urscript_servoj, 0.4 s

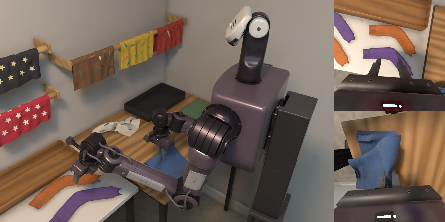R joints -2 -4 -23 106 -7 -109 -53, 391 -57 867, -6 1 -100, 99 -13 -6, 13. L joints 9 -7 20 111 -19 -94 -2, 536 297 961, 42 0 -91, 0 -100 0, 46. Torso joints 794. Base. Camera -166 885 1822, 42 -73 -54, -86 -51 3
servoj([-0.0324, -0.0654, -0.3968, 1.8561, -0.1307, -1.9051, -0.9191]) # right
rq_move(226) # right
servoj([0.1621, -0.1272, 0.3406, 1.9379, -0.3326, -1.6392, -0.0337]) # left
rq_move(148) # left
set_torso([0.794])
set_base([0.000, 0.000, 0.0000])

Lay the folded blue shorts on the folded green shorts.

servoj([-0.0686, 0.0428, -0.4891, 2.0793, -0.1461, -1.9189, -0.8139]) # right
rq_move(238) # right
servoj([0.1613, -0.1269, 0.3402, 1.9374, -0.3326, -1.6380, -0.0332]) # left
